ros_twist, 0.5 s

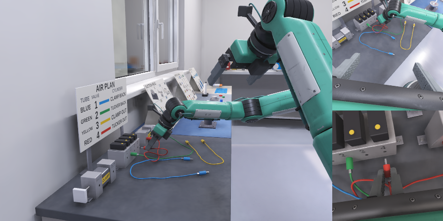R 852 -39 44, 56 5 -83, 7 -100 -1, 13. L 498 251 364, 50 -57 -65, -77 -63 -4, 110. Camera 451 945 430, 30 -93 -21, -95 -31 -1

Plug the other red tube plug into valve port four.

right_twist: {linear: {x: 0.033, y: 0.000, z: -0.002}, angular: {x: 0.00, y: 0.00, z: 0.00}}
right_gripper: {position: 0.000}
left_twist: {linear: {x: 0.000, y: 0.000, z: 0.000}, angular: {x: 0.00, y: 0.00, z: 0.00}}
left_gripper: {position: 0.110}
